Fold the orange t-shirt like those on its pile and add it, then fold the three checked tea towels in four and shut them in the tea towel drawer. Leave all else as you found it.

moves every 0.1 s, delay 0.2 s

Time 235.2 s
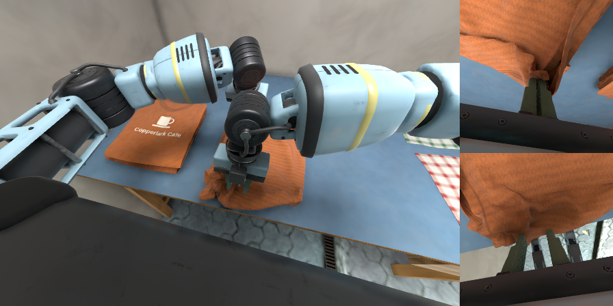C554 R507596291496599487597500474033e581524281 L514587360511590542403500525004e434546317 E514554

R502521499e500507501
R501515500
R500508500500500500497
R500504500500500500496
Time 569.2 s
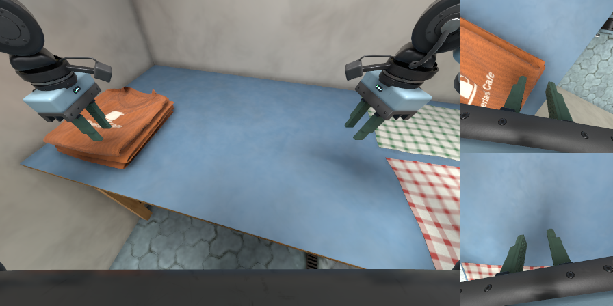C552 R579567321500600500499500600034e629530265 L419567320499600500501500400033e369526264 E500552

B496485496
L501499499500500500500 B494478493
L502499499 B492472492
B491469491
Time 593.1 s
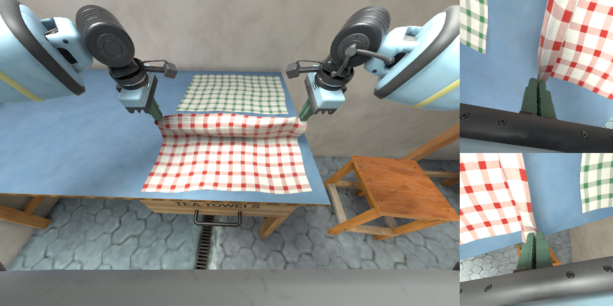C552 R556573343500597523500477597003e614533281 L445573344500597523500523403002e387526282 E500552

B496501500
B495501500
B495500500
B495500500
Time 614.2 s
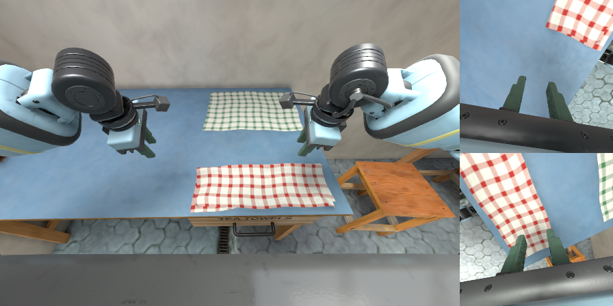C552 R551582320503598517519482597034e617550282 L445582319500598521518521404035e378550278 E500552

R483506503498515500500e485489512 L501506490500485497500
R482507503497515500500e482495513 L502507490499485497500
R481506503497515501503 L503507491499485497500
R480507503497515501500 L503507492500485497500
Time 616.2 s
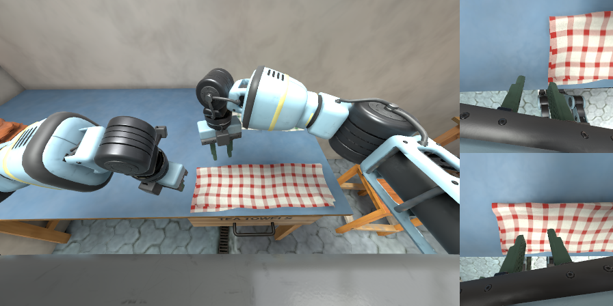C552 R493598325504599490597499523037e564549302 L461598299499598518597505478038e385559282 E500552

R468517500498514500500 L515517496499486497500
R472524499499510501500 L512524499500491498500
R477530498 L510530502
R483529497 L507529503
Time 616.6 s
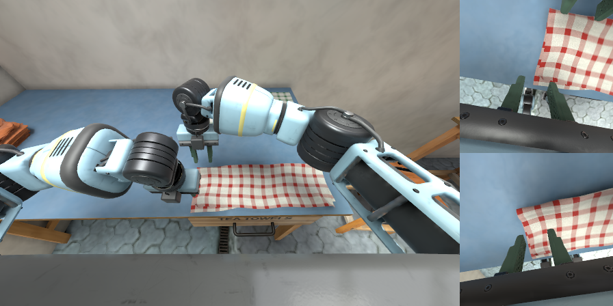C552 R478605326501599486600500502037e547552300 L468605296500599517600500499038e392562287 E500552

R489522497 L504523503
R495512499 L502512502
L501504500
hold
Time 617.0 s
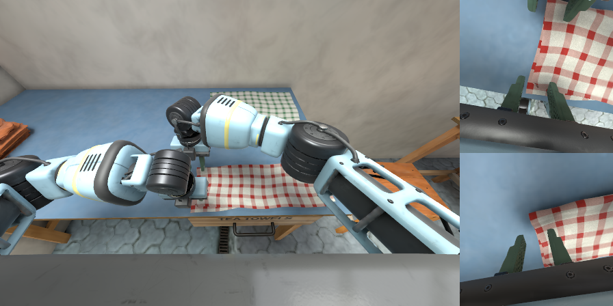C552 R471616325500599485600500501037e539557297 L471616297500599517600500500038e395569286 E500552

hold
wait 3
L500499500
hold
hold
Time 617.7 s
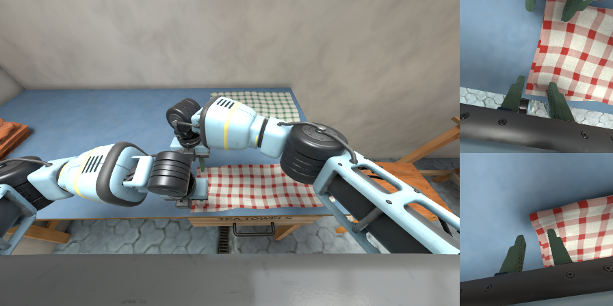C552 R471617325500599486600500501037e539558297 L471617297500598517600500500038e395570285 E500552

hold
R501502501 L500503500
R501505501 L500506500
R502509502 L499508500500499500500
R502510502 L499509501
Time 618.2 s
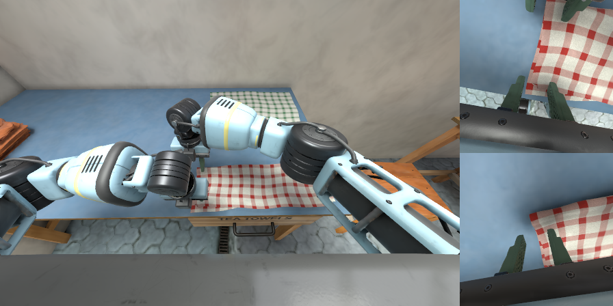C552 R471617325500599486600500501037e539558297 L471617298500598517600500500038e395570285 E500552

R503510502500500499500 L500511501
R503510502 L500511500
R502508502 L499508500e498500499
R501506502 L499506501
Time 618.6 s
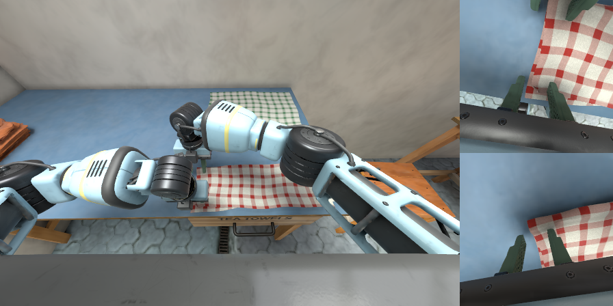C552 R472621326500599486600500501037e539560297 L471621298500598517600500501038e394572284 E500552

hold
R500501500501500500500
hold
hold
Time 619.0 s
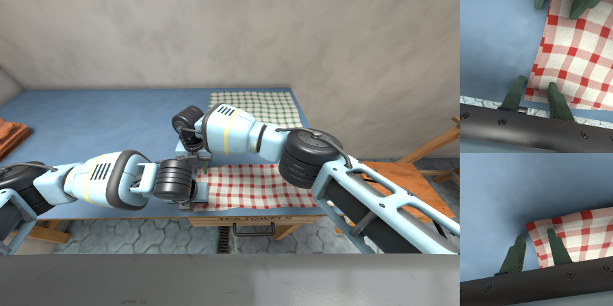C552 R473623326501599486600500501037e538561296 L470624298500598517600500501038e394572284 E500552

hold
R500501500 L500501500
R500502500 L500502500
R500503500 L500502500
R500503500 L500502500
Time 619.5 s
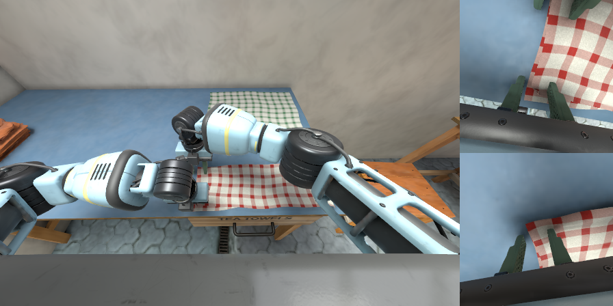C552 R473623326500599486600500501037e539561296 L470624298500598517600500501038e394572284 E500552

R500503500
R501503500500500500496 L500502500500500500495
R502503500 L501503500
R502503500500500500495 L502502500500500500494
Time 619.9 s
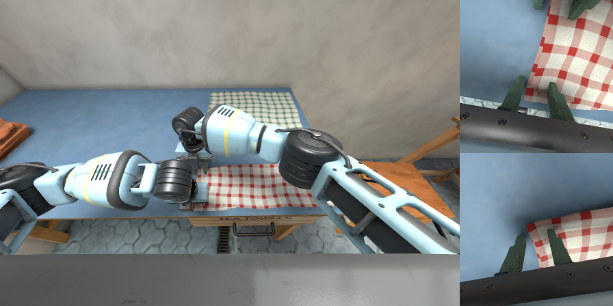C551 R473624327501599487600499501037e538561296 L471624298500598518600500501038e394572284 E500552

R503503500 L503502500
R503502500499500501494 L503502500500500500494
R504502500 L503502500
R504503500500500500495 L503502500499500501494
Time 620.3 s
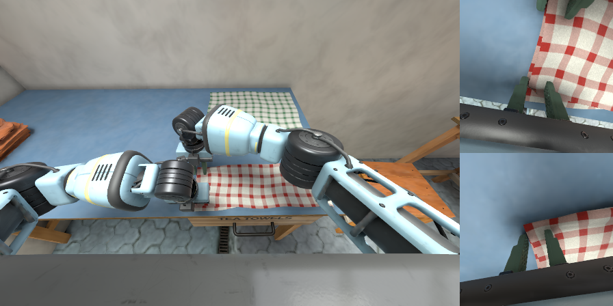C552 R473624326501599487600499501027e539561297 L471624298500598518600499501028e395573284 E500552

R504503500 L503502500
R504503500500500500493 L503502501500500500495
R504502501 L503502500
R505503501499500500494 L503502500500500500494
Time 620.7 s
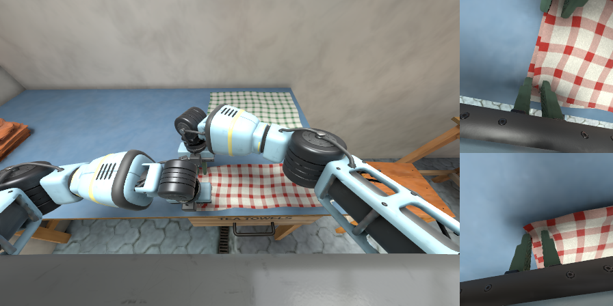C551 R475624326501599487600499501017e541561297 L473624298500599517600500501016e396573285 E500552

R505503500499500500494 L504502500500500500494
R505505499 L504502501
R504504500
hold
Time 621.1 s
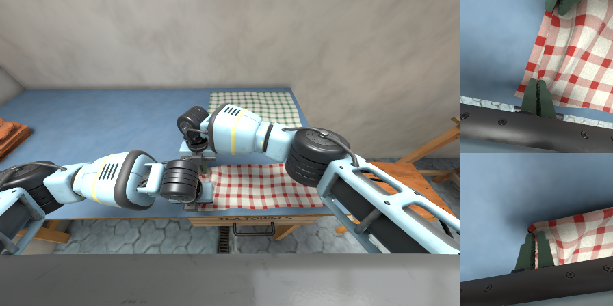C551 R476623327500599486600500501006e543561298 L474624298500598518600499501003e397573286 E500552

R503504500500500499490
R501503499
hold
R500503500
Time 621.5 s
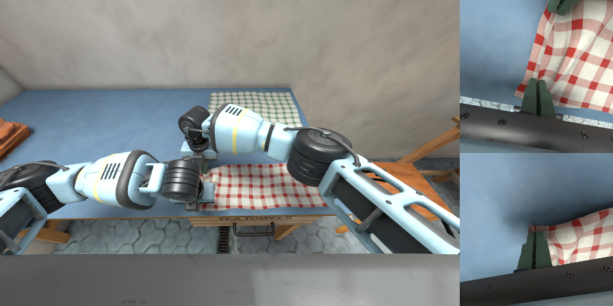C552 R477624327500599486600500501002e543561298 L474624298500598518600500501003e398574286 E500552

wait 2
L498501500500501501511
L495501500500501503525
L492500500
L492500500499500502522
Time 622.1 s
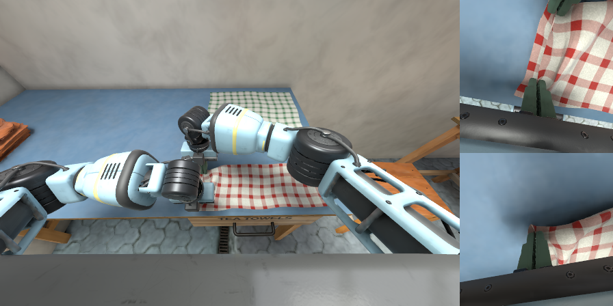C552 R477623327501599486600499501002e543561298 L474624298500598518600500501004e398573286 E500552

L492501500
L493501500500500499500
L496501500500500496500
L498502500500500494500
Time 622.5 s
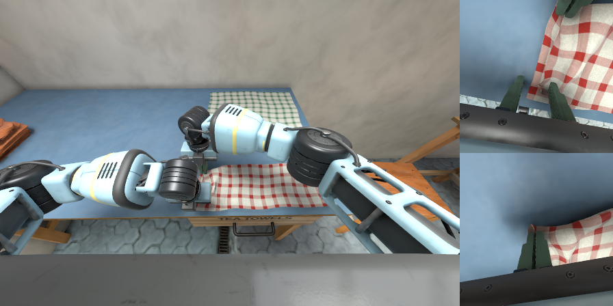C552 R477623327501599486600499501002e543561298 L471624298497599517600503501040e396573285 E500552

L499501501500500495500
hold
hold
hold
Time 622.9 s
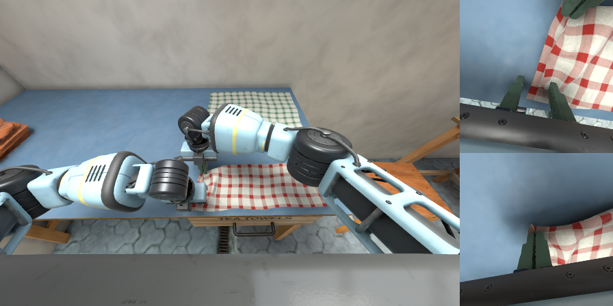C552 R477623327501599486600499501002e543561298 L470624298504598517600496501040e392573282 E500552

hold
hold
L501502500
hold
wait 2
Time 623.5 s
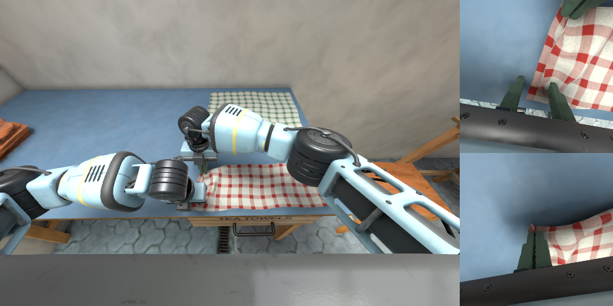C552 R477623327501599486600499501002e543561298 L470624298504598517600496501040e392573282 E500552

hold
L499502501
hold
L499503501
L500503501500500501494
L501503500500500500500
L502503500500500500494
L503503500
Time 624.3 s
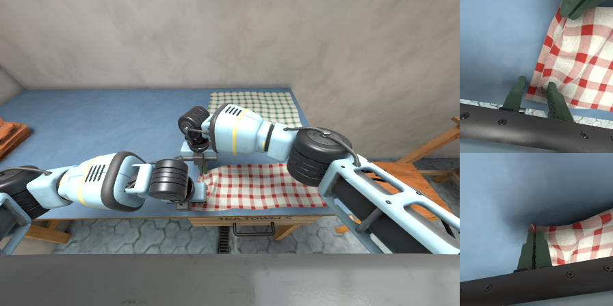C551 R477624327501599486600499501002e543561298 L470624298504598517600496500034e392573282 E500552

L503503500500500500493
L503503501500500499500
L502503500500500499494
L503503500500500499500
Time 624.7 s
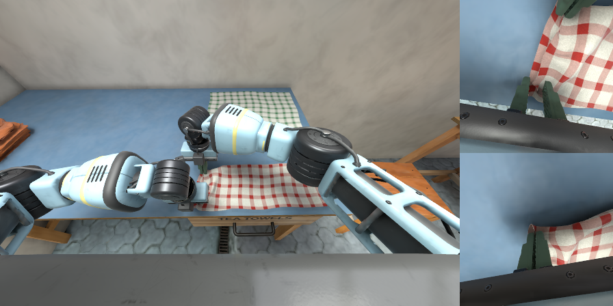C552 R477624327501599486600499501002e543561298 L472624298505598517600495500022e392573282 E500552

L503503500500500499494
L503503500500500498500
L503503500500500498494
L504503500499500498494
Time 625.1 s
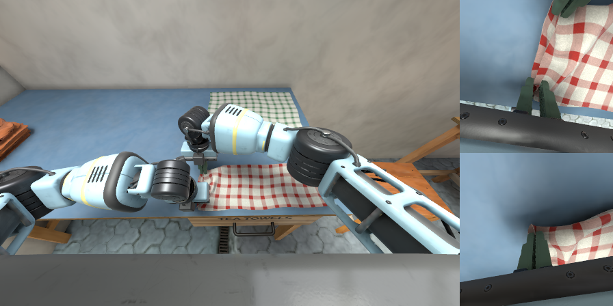C552 R477624327501599486600499501002e543561298 L473624298507598518600492500012e393574282 E500552

L503503500
hold
hold
hold
